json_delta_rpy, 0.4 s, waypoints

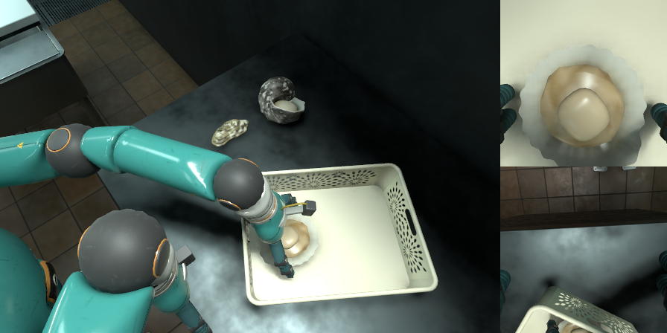R 370 -237 1043, 0 0 -100, 0 100 0, 126, tips 0 -75 146, 12 74 147, -12 74 147. L 587 -258 928, 28 -27 -92, -66 -75 2, 121, tips 0 69 146, 12 -68 147, -12 -68 146. Camera 411 -362 1563, 30 38 -88, 79 -62 0

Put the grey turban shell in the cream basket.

{"right": {"position": {"x": -0.1, "y": -0.3, "z": -0.3}, "rotation": {"roll": -0.1, "pitch": 0.1, "yaw": 0.0}}, "left": {"position": {"x": -3.1, "y": 2.5, "z": 19.4}, "thumb": {"thumb_x": 0.0, "thumb_y": 0.6, "thumb_z": 0.1}, "index": {"index_x": 0.0, "index_y": 0.0, "index_z": -1.0}, "middle": {"middle_x": 0.0, "middle_y": 0.4, "middle_z": 0.1}}}
